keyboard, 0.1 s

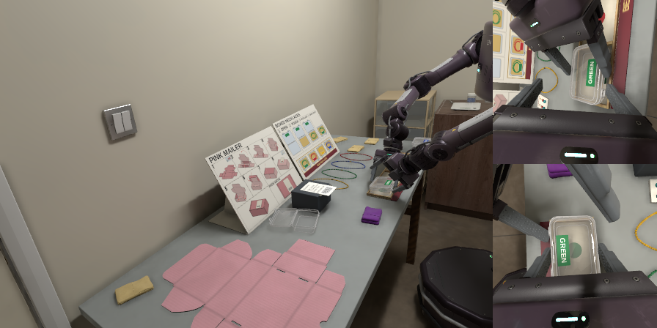R 488 565 1106, -37 85 -38, -79 -7 61, 78. L 474 532 1068, -27 64 72, 56 71 -42, 110. Base. Camera 605, -4 36 93, 99 11 0

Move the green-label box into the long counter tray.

R> f1 i1 x7 L> r1 s1
